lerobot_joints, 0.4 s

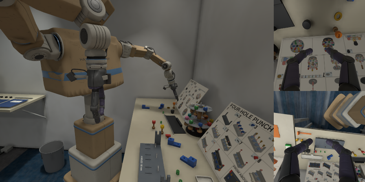R joints 125 35 -117 118 -72 22 45, 347 -253 1097, 0 0 -100, -57 82 0, 38, tips 0 -27 146, 0 27 147. L joints 70 90 -102 83 -38 -5 23, 310 672 905, 32 18 -93, -48 88 0, 38, tips 0 28 146, 0 -27 146. Torso joints 598. Base. Camera 681 -545 1291, -53 81 -26, 83 55 1
{"right_j1.pos": 124.9, "right_j2.pos": 35.3, "right_j3.pos": -116.6, "right_j4.pos": 118.2, "right_j5.pos": -71.8, "right_j6.pos": 21.9, "right_j7.pos": 44.8, "right_grip.pos": 30, "right_thumb_x.pos": 0.0, "right_thumb_y.pos": -27.2, "right_thumb_z.pos": 145.7, "right_index_x.pos": 0.0, "right_index_y.pos": 26.9, "right_index_z.pos": 146.8, "left_j1.pos": 69.9, "left_j2.pos": 89.9, "left_j3.pos": -102.3, "left_j4.pos": 83.4, "left_j5.pos": -37.6, "left_j6.pos": -5.2, "left_j7.pos": 22.7, "left_grip.pos": 30, "left_thumb_x.pos": 0.0, "left_thumb_y.pos": 27.7, "left_thumb_z.pos": 145.6, "left_index_x.pos": 0.0, "left_index_y.pos": -26.9, "left_index_z.pos": 146.2, "t1.pos": 598.3, "forward.pos": 0.0, "left.pos": 0.0, "turn_left.pos": 0.0}

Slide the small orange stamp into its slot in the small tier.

{"right_j1.pos": 124.9, "right_j2.pos": 35.3, "right_j3.pos": -116.7, "right_j4.pos": 118.1, "right_j5.pos": -71.8, "right_j6.pos": 21.9, "right_j7.pos": 44.7, "right_grip.pos": 30, "right_thumb_x.pos": 0.0, "right_thumb_y.pos": -27.2, "right_thumb_z.pos": 145.7, "right_index_x.pos": 0.0, "right_index_y.pos": 27.5, "right_index_z.pos": 146.8, "left_j1.pos": 62.8, "left_j2.pos": 89.2, "left_j3.pos": -107.1, "left_j4.pos": 75.9, "left_j5.pos": -26.5, "left_j6.pos": -4.6, "left_j7.pos": 35.6, "left_grip.pos": 30, "left_thumb_x.pos": 0.0, "left_thumb_y.pos": 27.8, "left_thumb_z.pos": 145.6, "left_index_x.pos": 0.0, "left_index_y.pos": -27.0, "left_index_z.pos": 146.2, "t1.pos": 598.3, "forward.pos": 0.0, "left.pos": -0.1, "turn_left.pos": 0.0}
